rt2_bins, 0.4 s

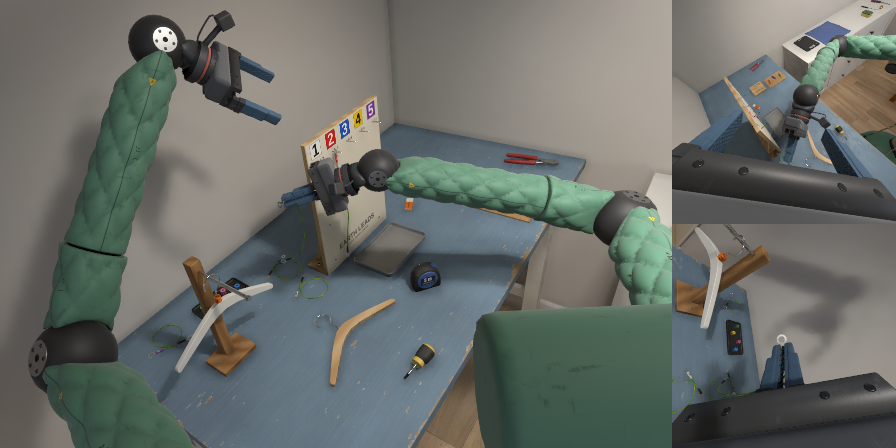R 864 62 321, 39 88 -27, 27 17 95, 4. L 841 58 566, 5 -77 -63, -93 20 -32, 110. Base. Camera -14 202 891, 78 -21 -60, -35 -93 -13

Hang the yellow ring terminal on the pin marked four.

0 125 84 165 184 136 131 255 128 127 128 128 128 128 0 128 128 128
